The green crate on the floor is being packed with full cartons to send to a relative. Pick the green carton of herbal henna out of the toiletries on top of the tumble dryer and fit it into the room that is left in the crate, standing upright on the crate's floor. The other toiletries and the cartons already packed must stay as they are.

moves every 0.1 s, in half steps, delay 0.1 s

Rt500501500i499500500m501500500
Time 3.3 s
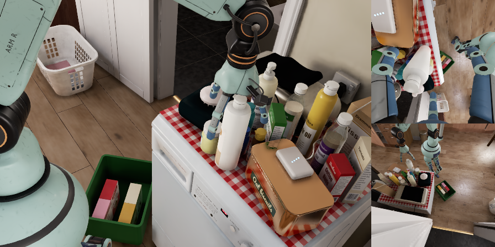C544 R533634400500600500400500509142t500418647i571541647m429541647e451542394

R503498504500504500500t500512500i490494500m510494500
R505494507500508500500
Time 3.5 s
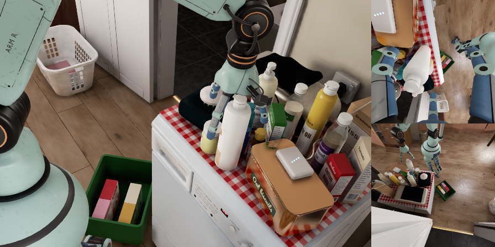C544 R533634400500600500400500510142t500419647i570541647m430541647e451542394

R510488512500516500500t500511500i491495500m509495500
R515482519500524500500t500501500i499500500m501500500
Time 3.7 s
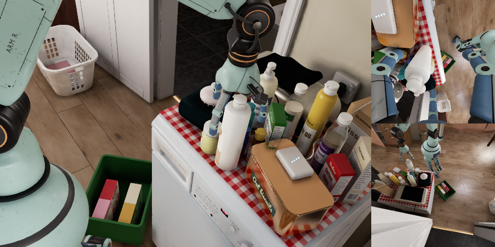C544 R534633401500600500401501514126t500429647i562535647m438535647e451542394

R519480523500528500500t500506502i490494502m510494502
R524478523499532502500t500499500i498499500m502499500
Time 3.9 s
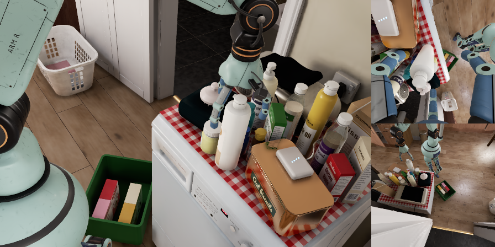C544 R535631403501600500403501523124t500430647i561535647m439535647e452543395

R527478525499534502500t500501499i498499499m502499499
R529480526500534500500i502501499m498501499
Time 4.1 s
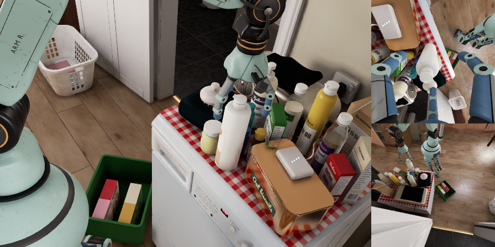C544 R538628406500600499407500536116t500432648i556532648m444532648e454544396

R532478525500536500500t500508501i490494501m510494501
R533480524502536501500t500501500i500500499m500500499
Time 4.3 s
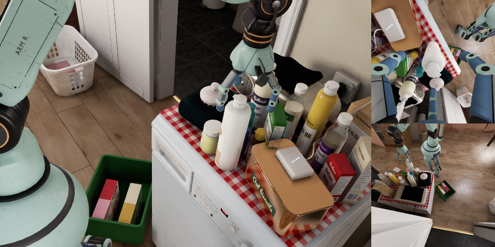C544 R541626409500600499412500548118t500432647i557533647m443533647e456546397

R535484524502534501500i502501499m498501499
R538484526500534500500t500497499
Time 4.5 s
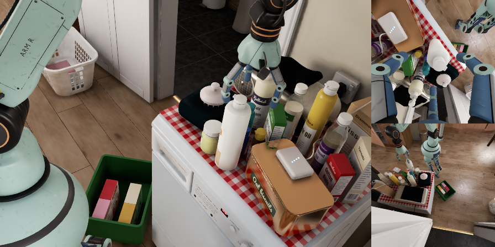C544 R545624412499600500419500559109t500435648i553531648m447531648e460548397

R544486529500534500500
R546492528500534500500
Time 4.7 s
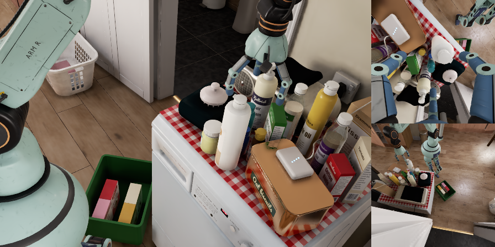C544 R549622415499600500428500569117t500433647i557533647m443533647e463551398

R551500528500534500500
R553508527501534498500
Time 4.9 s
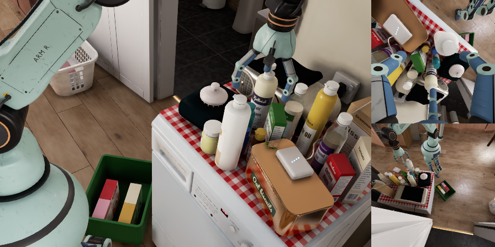C544 R554621418499600500437500578118t500433647i558533646m442533646e468555400

R552522526501530498500
R545538523501522498500
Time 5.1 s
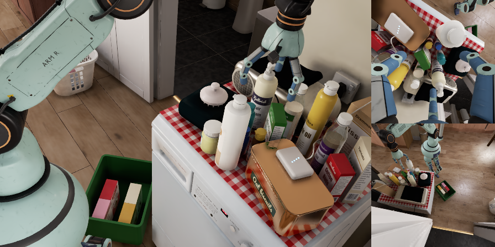C544 R560622421499600500448500585118t500433647i558533646m442533646e474561401

R528544515501514498500
R515540506501508498500
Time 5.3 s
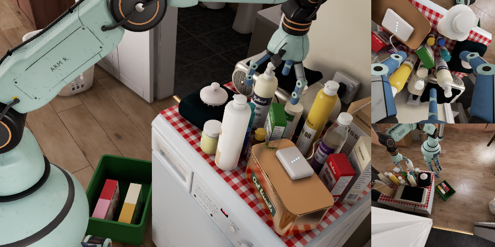C544 R564627423499600500454500589118t500433647i558533646m442533646e479568402

R504526502
R502512501
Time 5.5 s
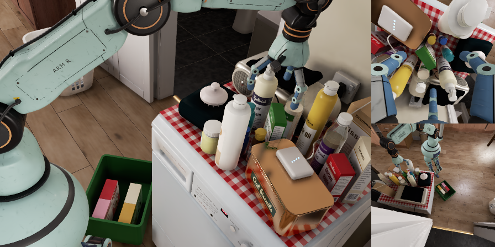C544 R565631424500600500456500590118t500433647i558533646m442533646e481570403

hold
hold
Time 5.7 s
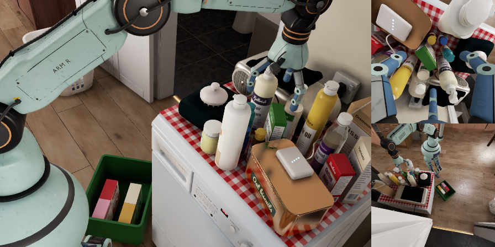C544 R565632424500600500456500590118t500433647i558533646m442533646e481570403

R498502499
R498512499
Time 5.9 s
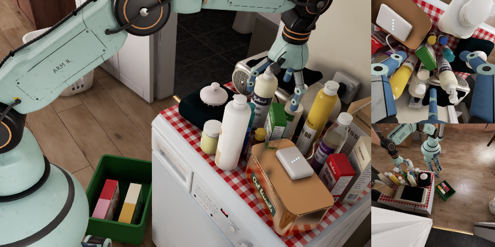C544 R565632424500600500456500590118t500433647i558533646m442533646e481570403

R498526499
R497542501
